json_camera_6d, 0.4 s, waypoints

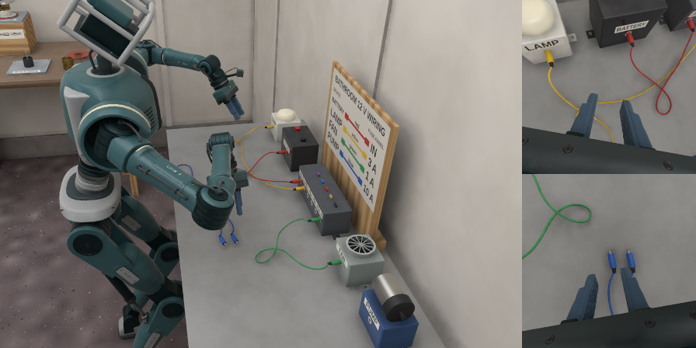R -84 115 1397, 14 97 20, -90 21 -38, 32. L -83 -225 1782, 49 81 32, -31 51 -81, 32. Base. Camera 957, 3 -83 -56
{"right": {"position": [-0.084, 0.115, 1.397], "rotation": [0.413, 0.129, -0.901, -0.900, 0.208, -0.383], "gripper": 0.032}, "left": {"position": [-0.083, -0.225, 1.782], "rotation": [0.817, -0.295, -0.495, -0.306, 0.506, -0.807], "gripper": 0.032}, "base": [0.000, 0.000, 0.000]}

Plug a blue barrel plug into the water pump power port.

{"right": {"position": [-0.082, 0.183, 1.415], "rotation": [0.413, 0.137, -0.900, -0.899, 0.219, -0.379], "gripper": 0.032}, "left": {"position": [-0.083, -0.226, 1.781], "rotation": [0.817, -0.295, -0.495, -0.306, 0.506, -0.807], "gripper": 0.032}, "base": [0.000, 0.000, 0.000]}
